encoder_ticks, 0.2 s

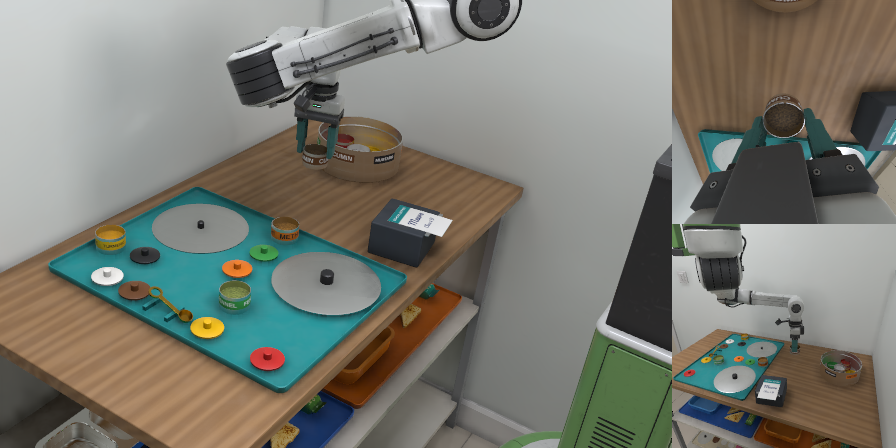R joints -43 66 104 107 -63 -85 1, 689 -114 135, 0 1 -100, -94 -33 0, 55. Torso joints 563. Base. Camera -203 1237 893, 45 -74 -50, -82 -56 10
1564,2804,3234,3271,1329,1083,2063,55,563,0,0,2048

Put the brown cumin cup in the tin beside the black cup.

1668,2791,3200,3218,1330,1077,2057,45,563,0,0,2048
